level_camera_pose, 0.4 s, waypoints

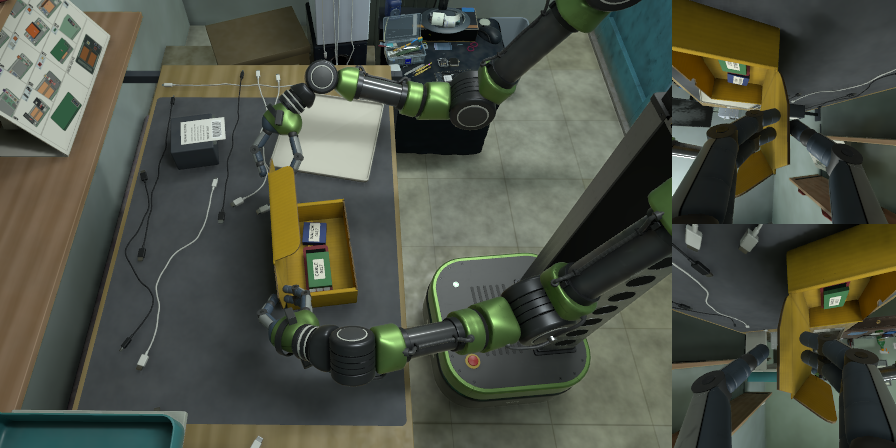R -148 929 685, -17 55 -82, 98 3 -18, 34, tips 0 -25 146, 12 25 147, -12 26 147. L -116 929 379, -31 56 77, -94 -3 -35, 9, tips 0 12 145, 12 -12 147, -12 -15 146. Base. Camera 1890, -1 86 51, 100 1 0
R463732421483555418598503482034t500500500i500500500m500500500 L471732345469556577406497465009t500500500i500500500m500500500 B500500500

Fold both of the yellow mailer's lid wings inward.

R463732421483555418598503482018t500510500i500492500m500492500 L471732345469556577406497465000t500495500i500507500m500506501
